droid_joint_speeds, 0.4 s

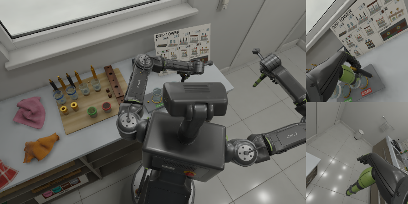R joints 112 61 -96 106 -113 104 -88, 489 -373 1134, -1 1 -100, 58 -82 -1, 96, tips 15 -12 123, 21 106 124, 4 106 125, -13 107 122, -28 104 102. L joints 93 9 -103 81 60 -93 114, 559 35 970, 1 0 -100, -77 -64 -1, 14, tips 15 -30 124, 23 -59 125, 6 -60 125, -10 -43 56, -22 -42 50. Torso joints 455. Base. Camera -262 68 1941, 51 10 -85, 23 -97 3

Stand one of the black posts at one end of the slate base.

[0.00, 0.00, 0.00, 0.00, 0.00, 0.00, 0.00, 0.00, 0.000, 0.000, 0.000, 0.000, 0.000, 0.000, 0.000, 0.000, 0.000, 0.000, 0.000, 0.000, 0.000, 0.000, 0.000, -0.03, 0.00, -0.01, -0.01, -0.02, 0.02, 0.01, 1.00, 0.000, 0.000, 0.000, 0.000, 0.000, 0.000, 0.000, 0.000, 0.000, 0.000, 0.000, 0.000, 0.000, 0.000, 0.000, 0.000, 0.000, 0.000, 0.000]
